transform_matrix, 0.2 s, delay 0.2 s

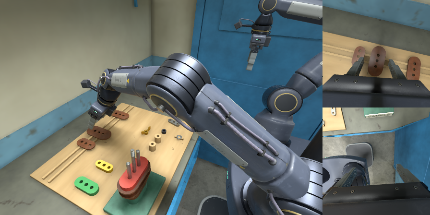R 199 -321 288, 0 0 -100, 0 -100 0, 110. L 709 117 99, 49 7 -87, 14 -99 0, 68. Base. Camera 250 502 534, 34 -76 -56, -91 -42 2
right matrix: 1.000 -0.001 -0.002 0.199 -0.001 -1.000 0.001 -0.321 -0.002 -0.001 -1.000 0.288; gripper: 0.110
left matrix: 0.860 0.138 0.491 0.709 0.118 -0.990 0.071 0.117 0.496 -0.004 -0.868 0.099; gripper: 0.068
base: 0.000 0.000 0.000

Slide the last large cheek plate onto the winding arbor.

right matrix: 1.000 -0.001 -0.001 0.199 -0.001 -1.000 0.000 -0.321 -0.001 0.000 -1.000 0.288
left matrix: 0.866 -0.010 0.500 0.722 -0.007 -1.000 -0.008 0.113 0.500 0.004 -0.866 0.070
